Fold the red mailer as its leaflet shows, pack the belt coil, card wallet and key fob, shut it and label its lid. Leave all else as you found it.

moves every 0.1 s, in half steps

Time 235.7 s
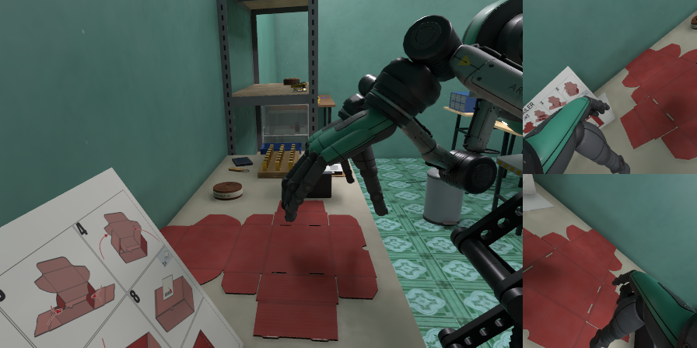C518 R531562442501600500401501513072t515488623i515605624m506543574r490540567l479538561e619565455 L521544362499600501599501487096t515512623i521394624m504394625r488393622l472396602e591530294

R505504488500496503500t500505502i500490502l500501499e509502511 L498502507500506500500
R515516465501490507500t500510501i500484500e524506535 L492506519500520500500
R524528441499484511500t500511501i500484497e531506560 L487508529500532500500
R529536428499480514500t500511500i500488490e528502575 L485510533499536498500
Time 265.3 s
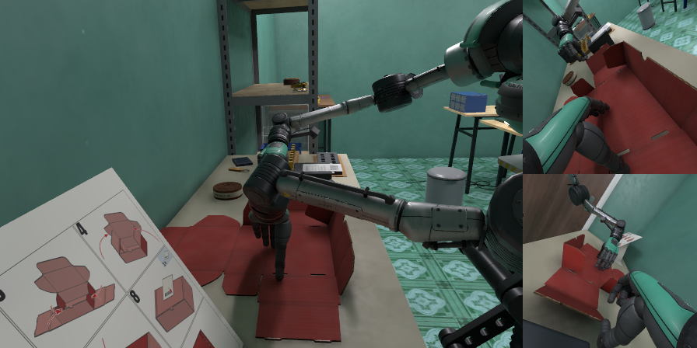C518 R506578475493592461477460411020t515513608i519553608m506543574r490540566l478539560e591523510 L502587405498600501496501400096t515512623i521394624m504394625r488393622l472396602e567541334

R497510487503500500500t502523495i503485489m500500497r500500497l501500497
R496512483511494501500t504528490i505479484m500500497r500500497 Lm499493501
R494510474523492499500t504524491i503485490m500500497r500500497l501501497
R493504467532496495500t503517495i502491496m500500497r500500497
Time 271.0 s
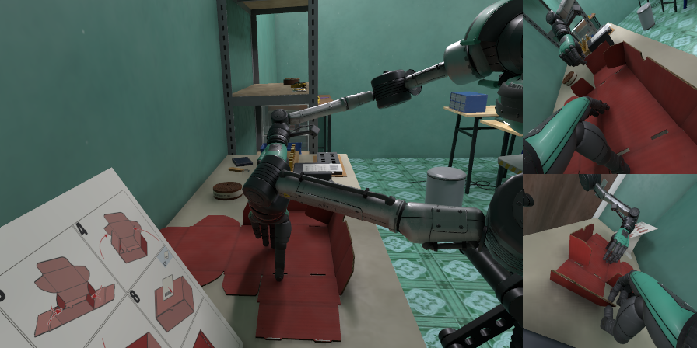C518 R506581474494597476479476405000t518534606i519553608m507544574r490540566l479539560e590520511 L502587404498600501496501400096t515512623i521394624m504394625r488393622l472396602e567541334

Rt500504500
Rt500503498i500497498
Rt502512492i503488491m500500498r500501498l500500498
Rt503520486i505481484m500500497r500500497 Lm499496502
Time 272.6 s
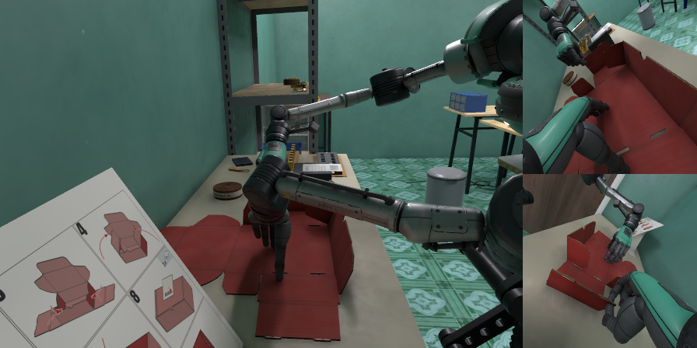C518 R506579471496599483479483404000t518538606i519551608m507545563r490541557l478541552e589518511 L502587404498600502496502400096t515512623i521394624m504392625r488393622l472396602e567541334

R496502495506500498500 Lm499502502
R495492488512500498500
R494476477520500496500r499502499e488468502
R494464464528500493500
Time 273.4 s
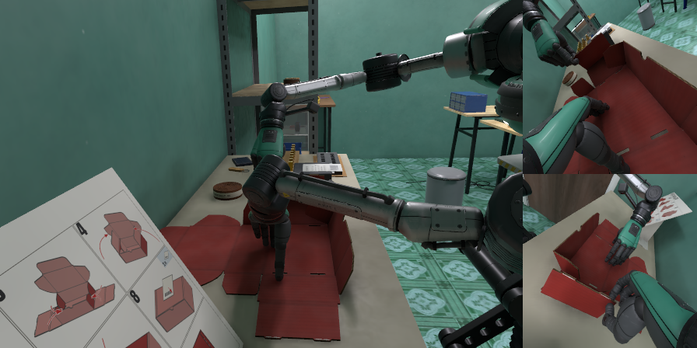C518 R504569459503599516478516404000t517538606i519551609m507545563r490543555l478542551e581507507 L502587405498600502496501400096t515512623i521394624m504393625r488393622l472396602e567541334

R492482439533500493500i506478479
R491490435533500493500e452470436
R491498432532498492500e454474424
R491504432529498492500t504521486i506477478e457482416 Lm499502503
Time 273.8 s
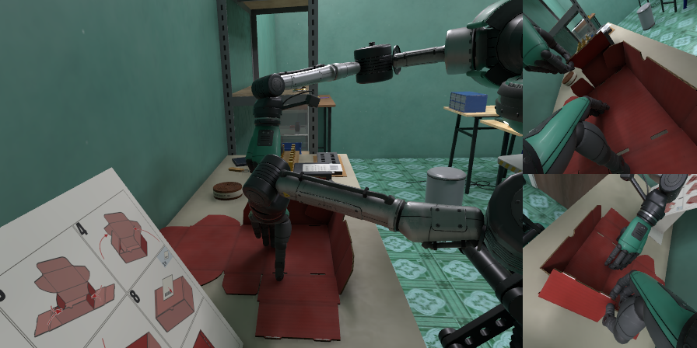C518 R503565447508591540480540411000t517538605i519552609m507545563r490543555l478542551e571501493 L502587405498600501496501400096t515512623i521394624m504393625r488393622l472396602e567541334

R491512435528500493500
R494510464
R499502511492498499500t504520488 Lm499503502
R503496552474498503500
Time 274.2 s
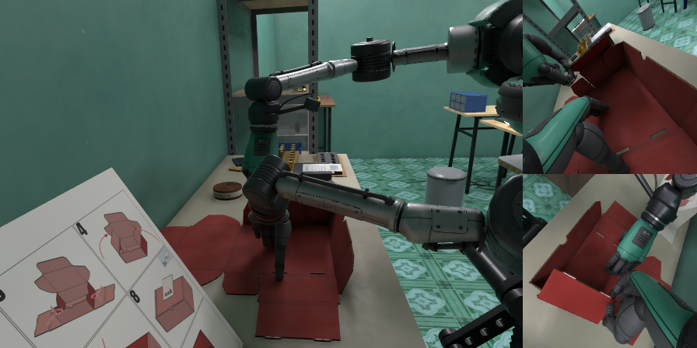C518 R502565440510587549480550416000t517538605i519552609m507545563r490543555l478542551e567500485 L502587404498600502496502400096t515512623i521394624m504392625r488393622l472396602e567541334

R507496575465498505500
R507504577463498505500 Lm499504502
R505510569463500505500
R502512547471500503500
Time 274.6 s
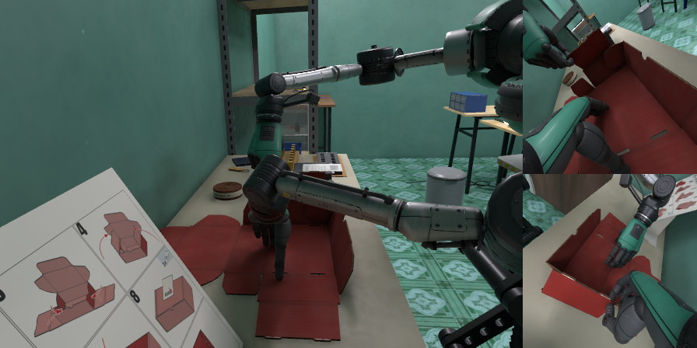C518 R504565455505596526479527406000t517538605i519551609m507545563r490543555l478542551e577504503 L502587405498600502496502400096t515512623i521394624m504393625r488393622l472396602e567541334

R501508523
hold
hold
Rt502511494i503487490
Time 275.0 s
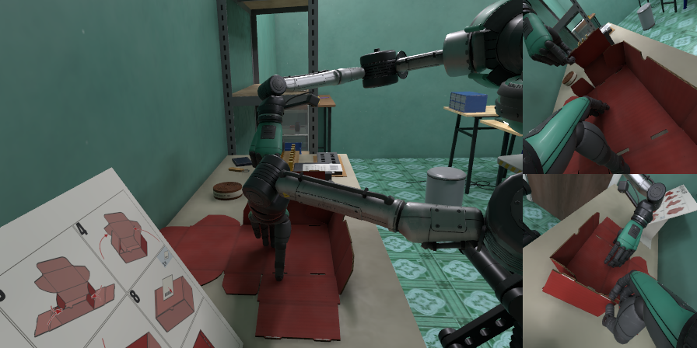C518 R504566457504598521479521405000t517538605i519551609m507545563r490543555l478542551e579505505 L502587405498600502496502400096t515512623i521394624m504393625r488393622l472396602e567541334

Rt500500501i500499500 Lm499504503
Rt500499500i500501500
Rt500498500i500502501
Rt500498499i500502500
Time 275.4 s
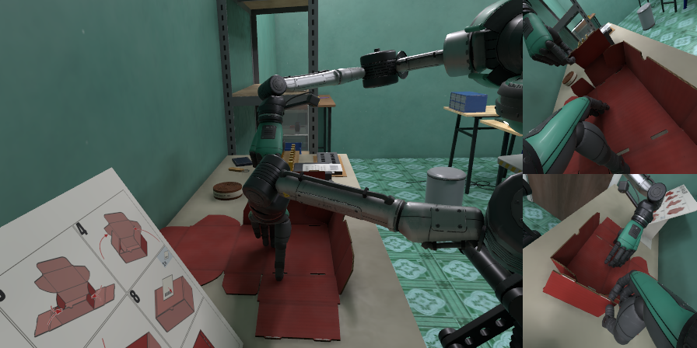C518 R504566457505598521479521405000t517536606i519553609m507545563r490543555l478542551e579505505 L502587405498600502496501400096t515512623i521394624m504393625r488393622l472396602e567541334

R496502501t501497500i500503500 Lm499504503
Rt501492501i499511499m500499504r500498504l500499503
Rt500487501i498515499m500499506
Ri498513499m499500507r500498507l501498506
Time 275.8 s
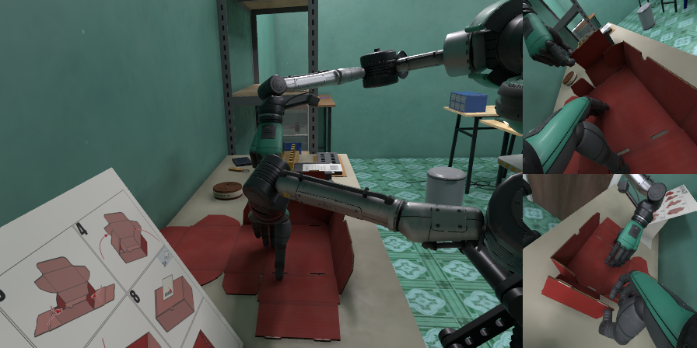C518 R504566457505598521479521405014t517525606i518565608m507544567r490541559l478541554e579505505 L502587405498600502496502400096t515512623i521394624m504393625r488393622l472396602e567541334

Rt499494500m499500506r500500504
Rt500499500m500500505r500500504l500500503
Rt500502500l500500502
Rm500500502r500500502
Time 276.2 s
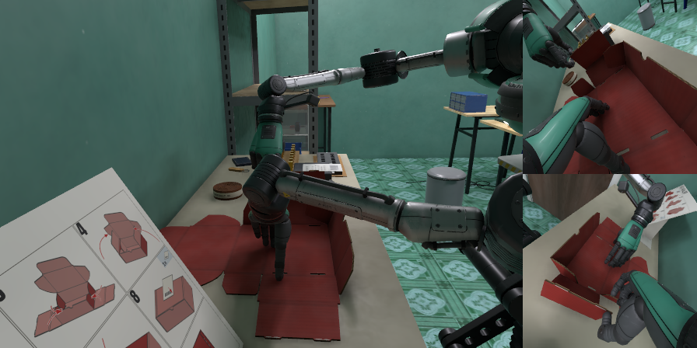C518 R504566457505598521479521405019t517523606i517570608m506544573r490541564l478540558e579505505 L502587405498600502496502400096t515512623i521394624m504393625r488393622l472396602e567541334

Rr500500502
R496492498l501500501 L502514496
R495472491r500499501e498482501 L503488495
R506454485496500501500e507476512 L505456491487496497500m500505502
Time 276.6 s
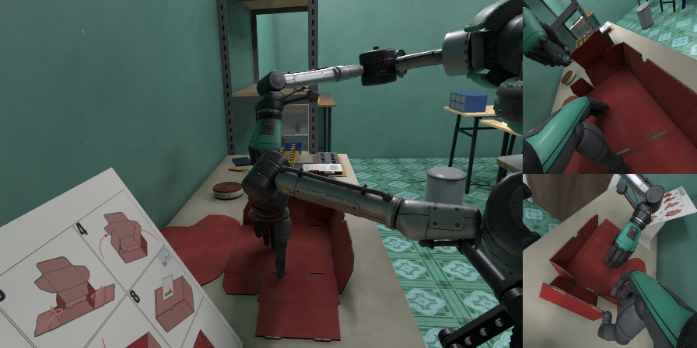C518 R504562456505598520479521404017t517524606i517570608m506544574r490540566l479539559e579504505 L503586404500600498496498400096t515512623i521394624m503396628r488393622l472396602e567541334

R527446486490500503500e520482528 L509420482492490499500m500504500
R545442489484498503500e536488541 L518402472497482500500m501498498
R558446492480498504500e544492547 L526400466500476500500m501496498
R559452493480498504500 L528416464504472502500
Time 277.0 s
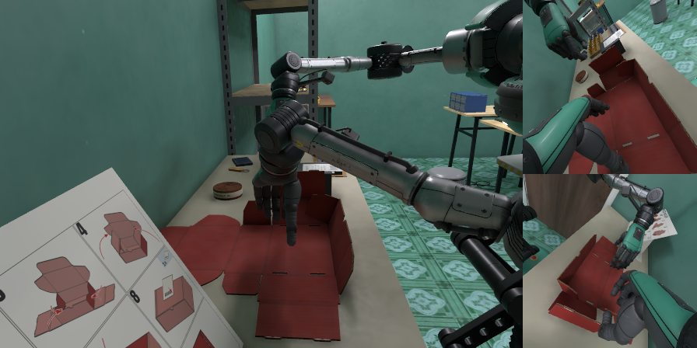C518 R514550453501600508479508402017t517524606i517570608m506544574r490540566l479539559e586501513 L507565398499600497511497401096t515512623i521394624m504395626r488393622l472396602e568537325

R553456495481498502500 L525440467507470505500
R539470497484500500500 L522466474512468508500
R519486498 L520484481516468510500
R504498499 L521496485517470512500
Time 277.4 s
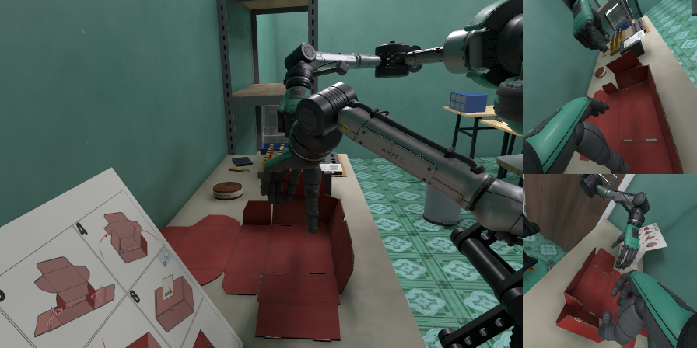C518 R520544452500600500480500402017t517524606i517570608m506544574r490540566l479539559e593500519 L511558393493600505531507405096t515512623i521394624m504394626r488393622l472396602e576538313

L520500486517470512500
L520502486517470512500
L520502486517470512500
L521502488517470512500
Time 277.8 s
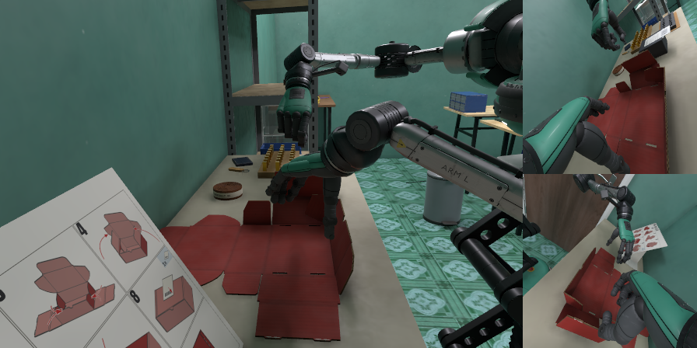C518 R520544452500600500480500402017t517524606i517570608m506544574r490540566l479539559e593500519 L515558390481597517552524418096t515512623i521394624m504394626r488393622l472396602e589541304

L521502488516470513500
L520502486516470513500
L518502488517470512500
L520502489517470512500
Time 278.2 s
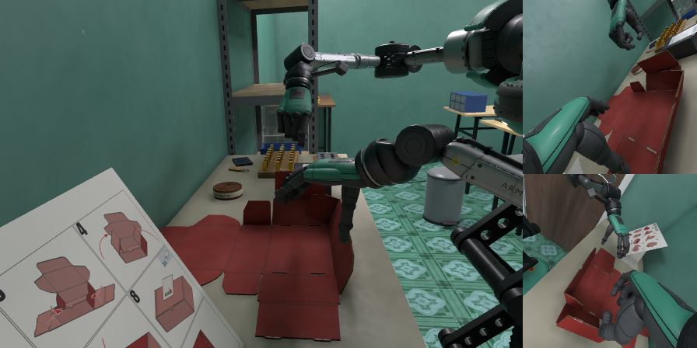C518 R520545452500600500480500402017t517524606i517570608m506544574r490540566l479539559e593500519 L519558388468592523566539436096t515512623i521394624m504394626r488393622l472396602e603544300

L521502491516470513500
L521502491516470513500
L520502489515470511500
L514502491510478510500
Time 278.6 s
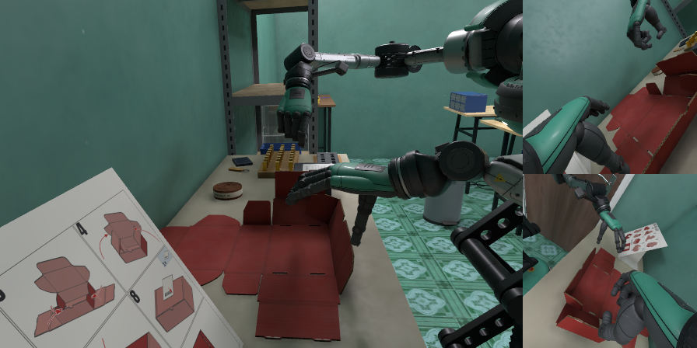C518 R520545452500600500480500402017t517524606i517570608m506544574r490540566l479539559e593500519 L522558385455585526574552457096t515512623i521394624m504394626r488393622l472396602e620552306

L506500495504490505500
hold
hold
hold
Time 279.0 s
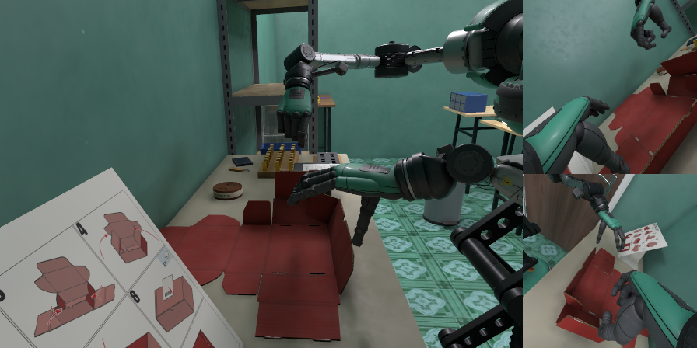C518 R520545452500600500480500402017t517524606i517570608m506544574r490540566l479539559e593500519 L523558385453585525574553459096t515512623i521394624m504394626r488393622l472396602e624554308

hold
hold
R504496499
hold
hold
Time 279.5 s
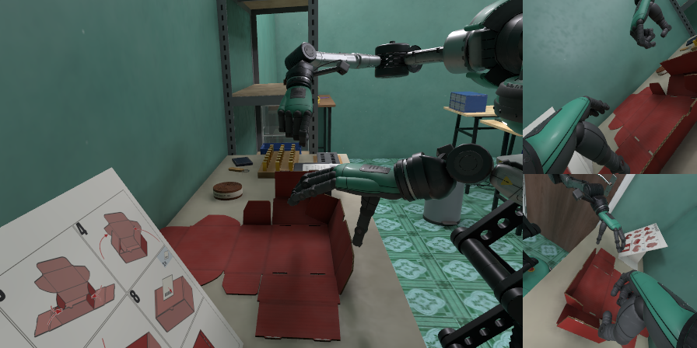C518 R521544452500600500480500402017t517524606i517570608m506544574r490540566l479539559e593500519 L523558385453585525574553459096t515512623i521394624m504394626r488393622l472396602e624554308

hold
Rt500499501i500501502m500500501
Rt501494509i500508510m500501512
Rt502482517i501522517m499509532
Rt499471515i505530513m499537546 L500500500
Rt498471507i506522505m501559536
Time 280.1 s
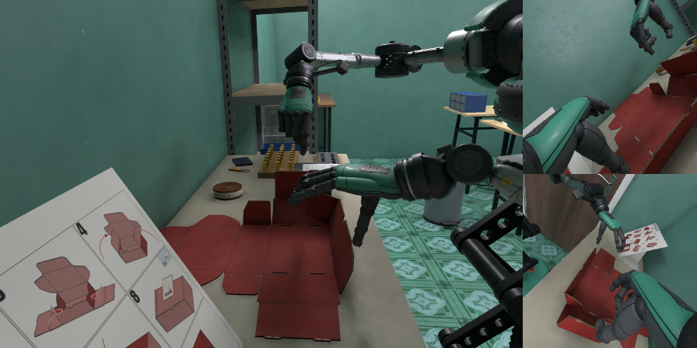C518 R521544452500600500480500402040t518512620i517587623m505547598r490540566l479539559e593500520 L523558385453585525574553459096t515512623i521394624m504394626r488393622l472396602e624554308

Ri505509500m501545517
Rt498492499i503505499m501527502
Rm500511500
hold
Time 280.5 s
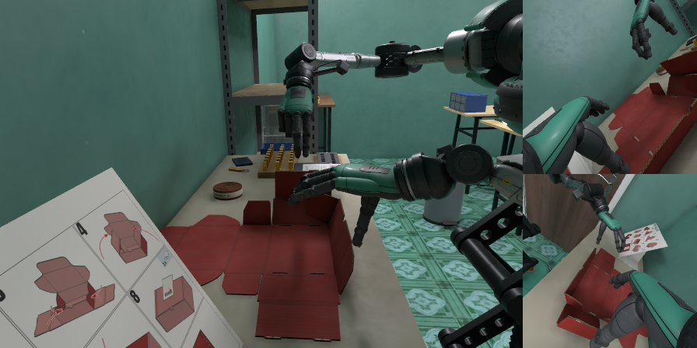C518 R521544452500600500480500402096t515488623i524605624m506604625r490540566l479539559e593500519 L523558385453585525574553459096t515512623i521394624m504394626r488393622l472396602e624554308

hold
Lm500501500
Li498500500m500518499r500508501l500501501
Li496500500m500545486r500538496l502520507
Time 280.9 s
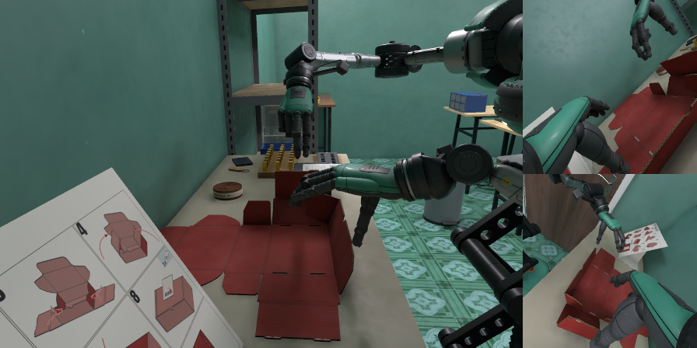C518 R521544452500600500480500402096t515488623i524606624m506606626r490540566l479539559e593500519 L523558385453585525574553459096t515512623i520394624m504406625r488399622l472397603e624554308

Li495500500m501556461r502563471l505552498
Lm502540454r502553450l507562471
Li498500500m502516465r502525452l505540452
Lr501504474l502513463
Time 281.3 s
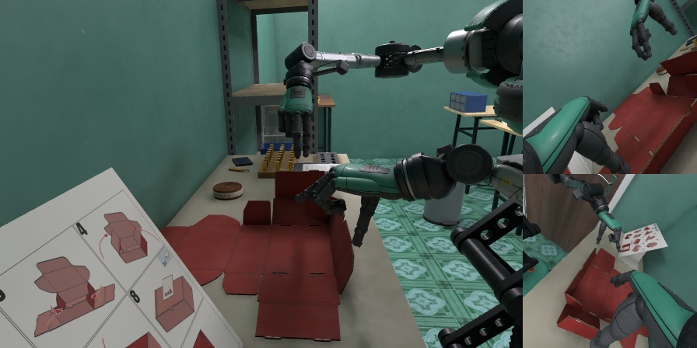C518 R521544452500600500480500402096t515488623i524606624m506606626r490540566l479539559e593500519 L523558385453585525574553459072t515512623i516395624m506456577r490460571l479462569e624554308

Ll500499483
Lr500500498
Lr500500498
Ll500500499
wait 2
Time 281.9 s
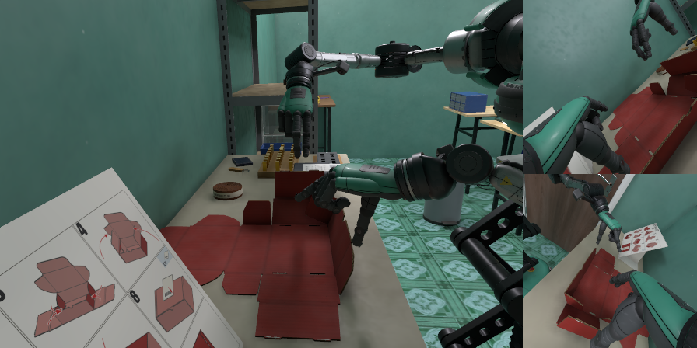C518 R521544452500600500480500402096t515488623i524606624m506606626r490540566l479539559e593500519 L523558385453585525574553459072t515512623i515394624m506456575r490460566l478461560e624554308

R495512465503504500500t500507501i500495501m500498499 L503504500t500498501i500502501
R489528429504510499500t500512501i500490501m500492499 L504508499t500493502i500507502
R485542409504514499500t500516501i500486501m500488500 L504510499t500488501i500512501
R483552413504514499500t500513500i500488500m500487500e455508457 L504510499t500487501i500512501
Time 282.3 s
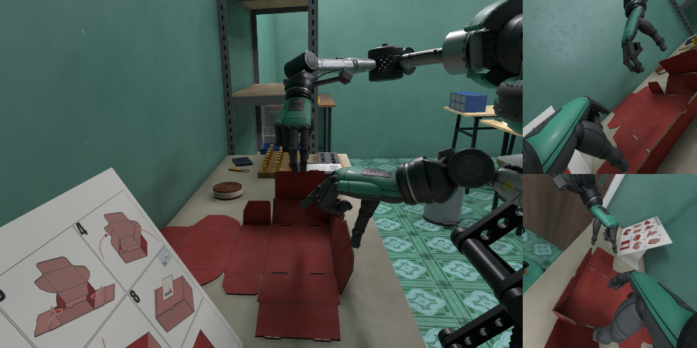C518 R518551437501600503472503404077t515502624i524593626m506596625r490540566l479539559e587502514 L523560385453585525574553459058t515504625i515406626m506456575r490460566l478461560e625554308

R488570438503510500500t500513500i500489500m500487500 L504510499i500508498
R493582467501506502500t500507500i500489500m500488500 L504510499i499509490
R498590491t500506500i500496500m500494500 L506508501t500499497i500511483
R499590506i500496500m500495500 L507508502t500495492i501508484
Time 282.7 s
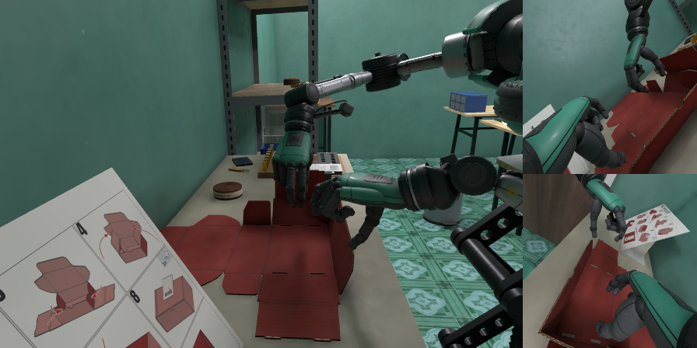C518 R516569431502600504469504405056t515512624i524582626m506584625r490540566l479539559e582508508 L524562385453585525574553459043t515496624i515420613m506456575r490460566l478461560e627554308

R500586510t500503500i500499500m500499500 L506510501t500490485i500502493
R499576508t501513499i500493499m500494499r500500498l500500499e502524493 L506510498t501488490i500501501l501500499
R499546506t500501500i500499500m500499500r500500501l500500501e501512494 L506510498t501485498i502511496m500500497r500499498l501500498
Rt500497500m500499500r500500501 L504508499t499500498i500501498m500501500r500499500l501500500
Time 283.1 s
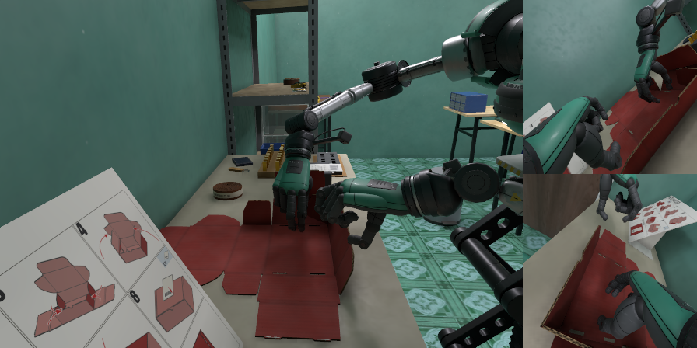C518 R516582433501600504469504405046t515518624i524579625m506580625r490540566l479539559e583513507 L525565385453585525574553459024t516480614i517428607m506456573r490460565l479461559e629553308

Rr500500501 L506508501t499499497i500502498m500501500
L506510501t500504493i499494501m500500501r500500501l500500501
L506510501
L504510499
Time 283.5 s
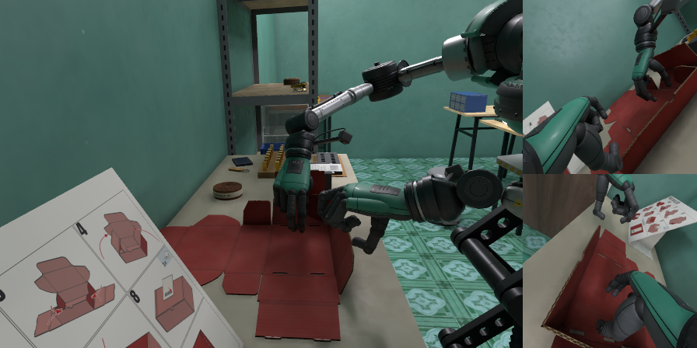C518 R516582433501600504469504405052t515513624i524580626m506580625r490540566l479539560e583513507 L527567385453585525574553459029t516484607i516422607m506456574r490460566l479461560e631553309

hold
hold
hold
R500516503500502500500
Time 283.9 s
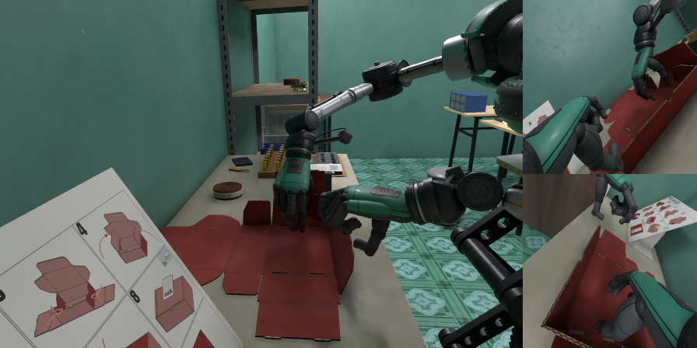C518 R516582433501600504468504405052t515513624i524580626m506580625r490540566l479539560e583513507 L527567384453585525574553459030t516484607i516422607m506456574r490460566l479461560e632553309

R498532507 L503504500
R499534506 L510532500
R500528503 L513558500502502499500
R502526499 L503556500500510497500
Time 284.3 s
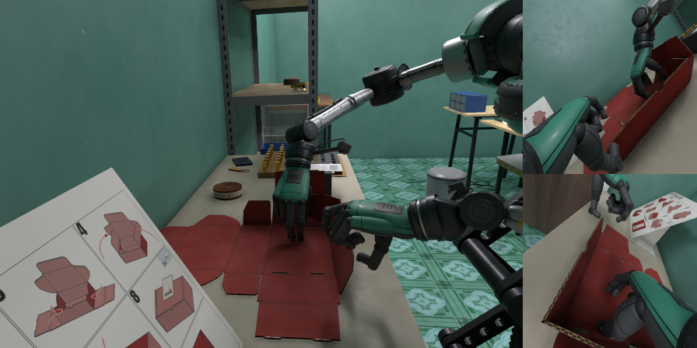C518 R516588434501600503468503405051t515513624i524579625m506580625r490540566l479539560e583516506 L529575385454585526574553458030t516484607i516422607m506456574r490460566l479461560e635553309

R501526502 L487538500496520495500
R503528503 L468518503494530492500
Ri500503501m501501501 L458504506494536489500
Ri500504501 L455502506493536488500
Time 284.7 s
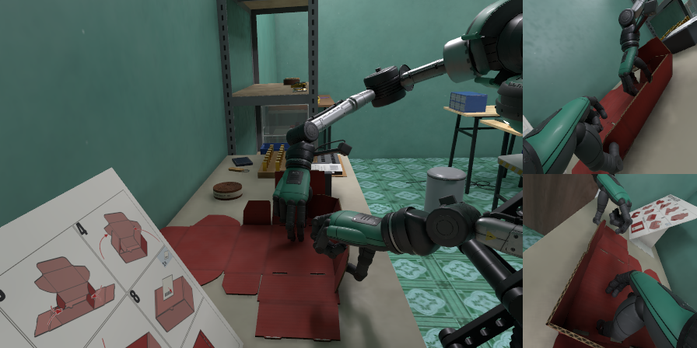C518 R516588433500600501468501405049t515513624i524577625m506579624r490540566l479539560e584517506 L523579386465588531565547440030t516484607i516422607m506456574r490460566l479461560e616544297

Ri500505501 L457504507491534489500
Ri500506501 L458506511490534490500
Rm501503501 L460506517491536492500t499500500
Ri500507501 L465506526495536494500
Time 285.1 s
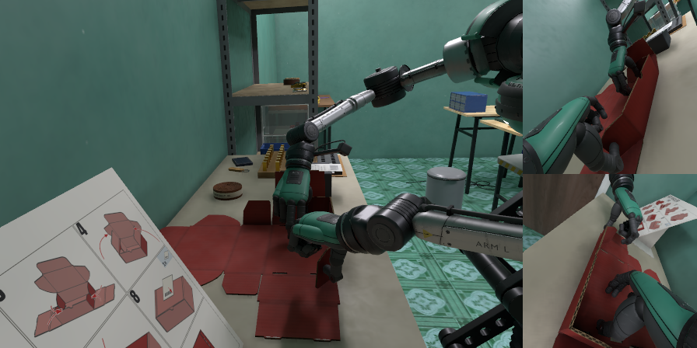C518 R516588433500600501468501405050t515514624i524577625m506579625r490540566l479539560e584517506 L516581389479593531550538422030t517485607i516422607m506456574r490460566l479461560e594530293

Rm501503502 L472506536497538497500
Ri499508501 L480506545502540499500t499500500
L488504549502540499500t499500500
Ri499509501m500504502 L499502550502540499500
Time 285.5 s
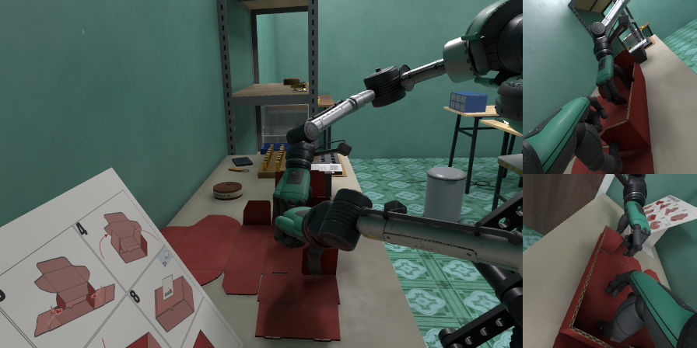C518 R516588433500600501468501405050t515513624i524578625m506579625r490540566l479539560e584517506 L513582398490593536526537411031t515485607i516422607m506456574r490460566l479461560e583534302

L508504551501538502500
Ri499510501 L518506547501538502500
L527506542500536500500
Ri499510501 L536504538499532498500
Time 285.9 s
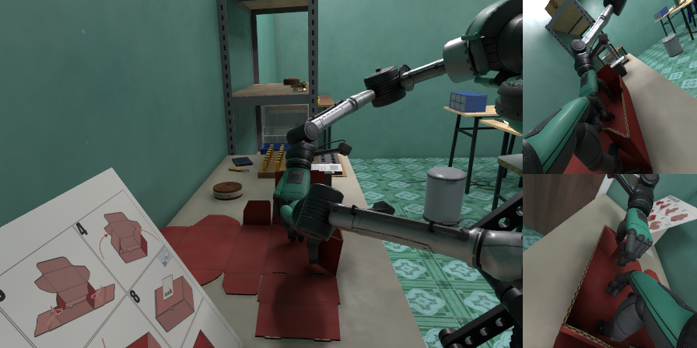C518 R516588433500600501468501405051t515513624i524578625m506580625r490540566l479539560e584517506 L519582408499593538501538407031t515485607i516422607m506456574r490460566l479461560e578538311

Ri499511501m501504502 L538504531499526498500
L525504518502514499500t501500500
L508504506502504499500
Ri499511501
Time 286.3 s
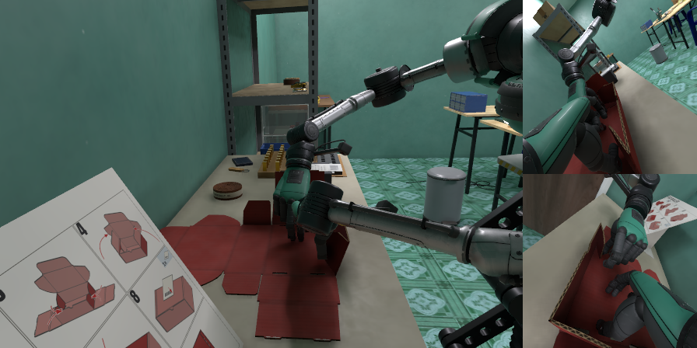C518 R516588434500600501468501405051t515513624i524579626m506581625r490540566l479539560e584517506 L524583411503593538492538408031t515485607i516422607m506456574r490460566l479461560e577539314

Ri499512500
hold
Lt501500500
L494502499
L493502498
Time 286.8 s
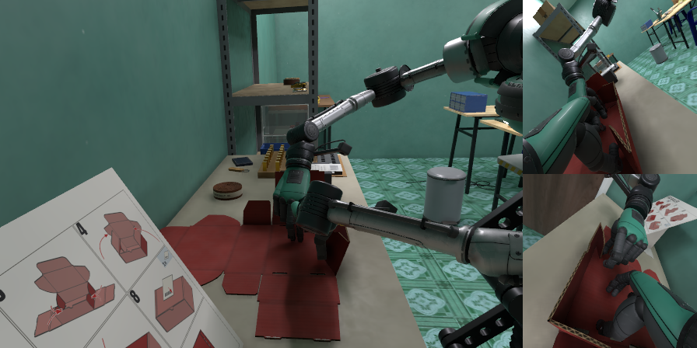C518 R516588434499600501468501405052t515513624i523582626m506580625r490540566l479539560e584517506 L523583411503593538492538408031t516485607i516422607m506456574r490460566l479461560e576539314

Ri500510500
Ri500509500 Lt501499500
hold
hold
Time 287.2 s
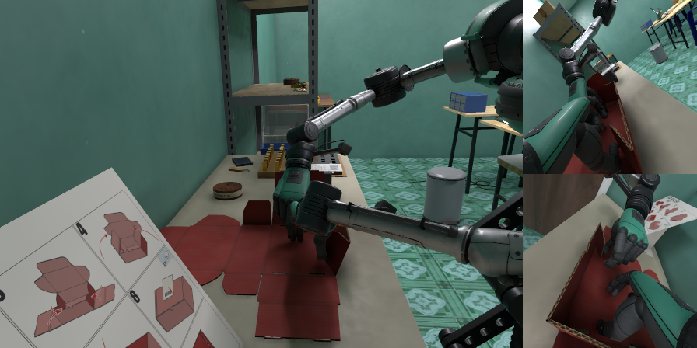C518 R516588434499600501468501405053t515513624i523582626m507580625r490540566l479539560e584517506 L523583411503593538492538408030t516484607i516422607m506456574r490460566l479461560e576539314

hold
Ri500508500 L476502483500486500500
L455500467500472500500t500501500
Ri501508500 L455500457500466500500
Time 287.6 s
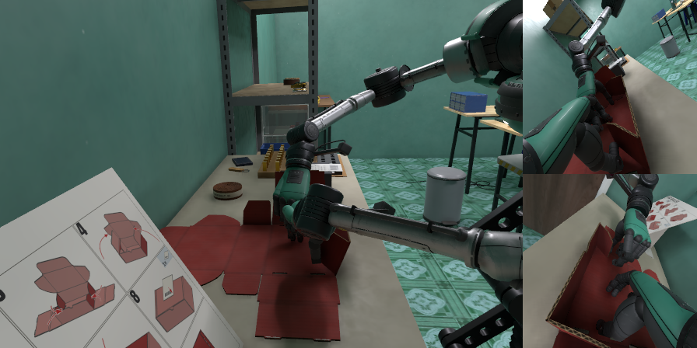C518 R516588434499600501468500405053t515513624i523582625m507580625r490540566l479539560e584517506 L517582407498593538505538408030t516484607i516422607m506456574r490460566l479461560e578539312

Ri501507500 L465500454500464500500
L479496452499462498500
L489486455500464500500
L507462461500474500500t499500500e527460444
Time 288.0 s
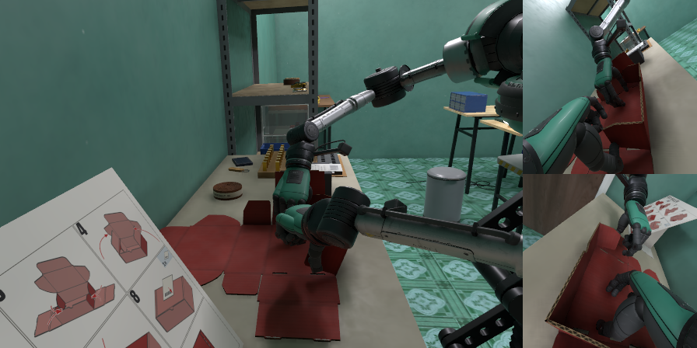C518 R516588434499600501468501405052t515513624i524581625m507580625r490540566l479539560e584517506 L514580397488593536529538412031t516485607i516422607m506456574r490460566l479461560e583535303

L524440470500486500500e522450445
Ri500507501m499505502 L539428484498492504500
L544434497497494505500
Ri500506501 L540464514495486509500
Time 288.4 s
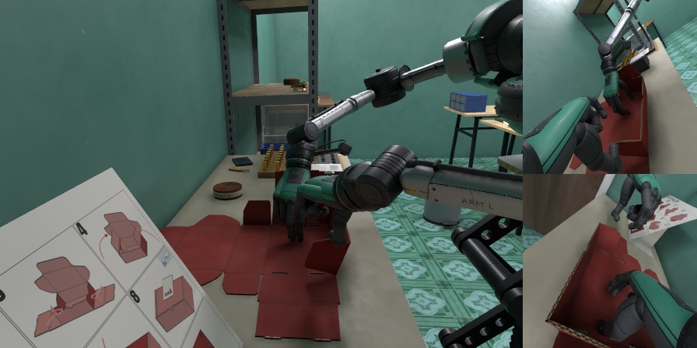C518 R516588434499600501468501405052t515513624i523581626m506580625r490540566l479539560e584518506 L523566394482593533534537413031t516485607i516422607m506456574r490460566l479461560e588524292

Ri501506500 L532496526493478514500
L528510534494474515500e526546513
L526512535494470518500e537576529
L520524530494470518500
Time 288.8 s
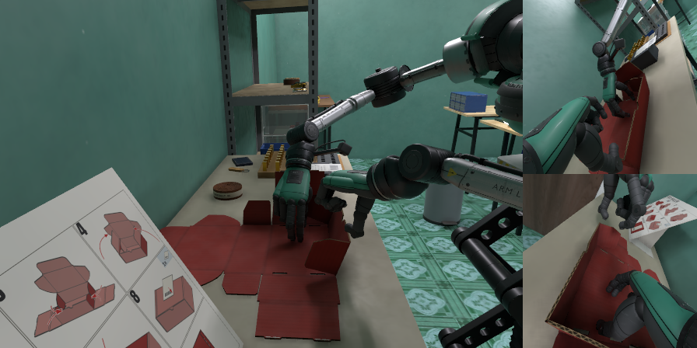C518 R516588433499600501468501405052t515513624i523581625m506580625r490540566l479539560e584517506 L529567401465591524546538420031t516485607i516422607m506456574r490460566l479461560e594532294

Ri501505500 L514538527494474518500
L497542518497482515500
L476536509499492511500
Rm499505502 L460532502498498507500t502501500
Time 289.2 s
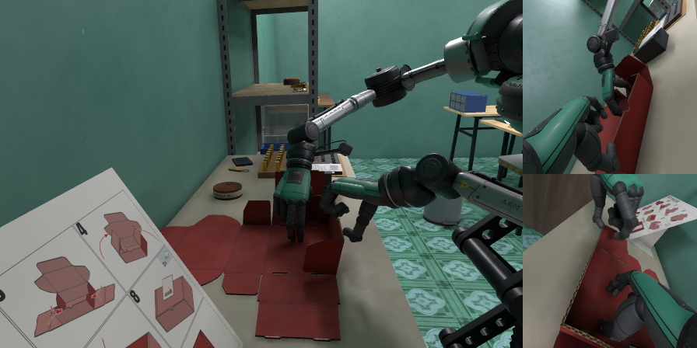C518 R516588433499600501468501405053t515513624i523582625m506580625r490540566l479539560e584517506 L528572404454587518550542424026t511480606i516422607m506456574r490460566l479461560e601544301

L450526502499500506500t505503501
Ri502503501 L466488502t504503501
Rm500506502 L496446498
L483444488498506494500t497499500
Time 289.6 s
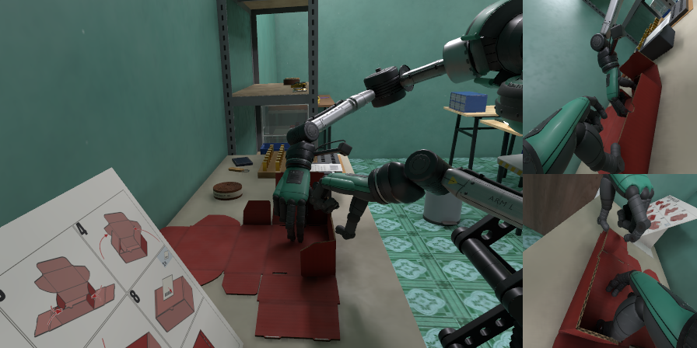C518 R516588433499600501468501405053t515513624i524582625m506581625r490540566l479539560e584517506 L524567404453586518549543424031t518486608i516422607m506456574r490460566l479461560e598544302

Ri501503501m500506502 L447466473494514484500
L416492463494520477500
L399510459494520477500
Ri501502500 L390518458494520477500t499499499
